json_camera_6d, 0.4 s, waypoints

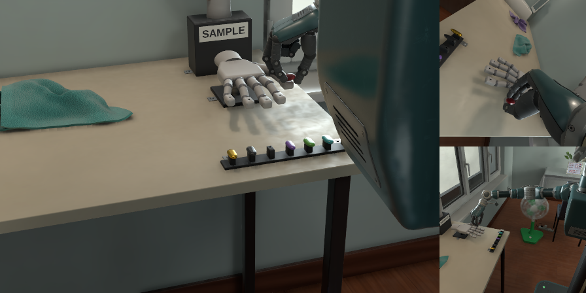R 125 -134 1256, -9 84 54, -100 -7 -6, 14, tips 18 25 125, 21 51 123, 2 57 124, -9 33 67, -20 34 61. Base. Camera 534, -2 -89 -46
{"arm": {"position": [0.125, -0.134, 1.256], "rotation": [0.008, 0.543, -0.840, -0.996, -0.074, -0.057], "gripper": 0.014, "thumb": [0.018, 0.025, 0.125], "index": [0.021, 0.051, 0.123], "middle": [0.002, 0.057, 0.124], "ring": [-0.009, 0.033, 0.067], "little": [-0.020, 0.034, 0.061]}, "base": [0.000, 0.000, 0.000]}

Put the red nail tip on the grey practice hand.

{"arm": {"position": [0.123, -0.134, 1.257], "rotation": [0.008, 0.543, -0.839, -0.996, -0.075, -0.058], "gripper": 0.000, "thumb": [0.018, 0.032, 0.123], "index": [0.020, 0.057, 0.126], "middle": [0.005, 0.040, 0.112], "ring": [-0.010, 0.033, 0.068], "little": [-0.019, 0.034, 0.060]}, "base": [0.000, 0.000, 0.000]}
